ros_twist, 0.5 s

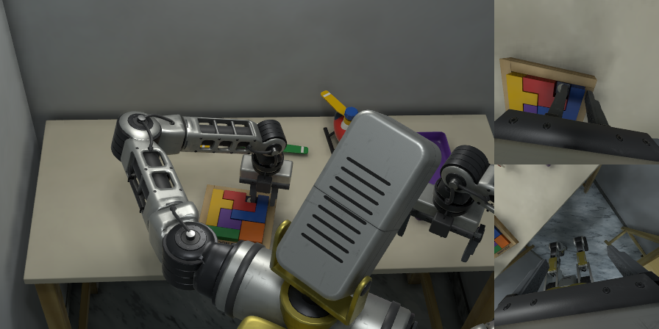R 313 -137 299, 0 0 -100, 0 -100 0, 110. L 436 246 44, -1 0 -100, 30 -95 0, 33. Base. Camera -560 -125 1448, 59 25 -77, 44 -90 5

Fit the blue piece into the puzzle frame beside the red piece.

right_twist: {linear: {x: 0.000, y: 0.000, z: 0.000}, angular: {x: 0.00, y: 0.00, z: 0.00}}
right_gripper: {position: 0.110}
left_twist: {linear: {x: 0.000, y: 0.000, z: 0.112}, angular: {x: 0.00, y: 0.00, z: 0.02}}
left_gripper: {position: 0.067}
cmd_vel: {linear: {x: 0.000, y: 0.000}, angular: {z: 0.000}}
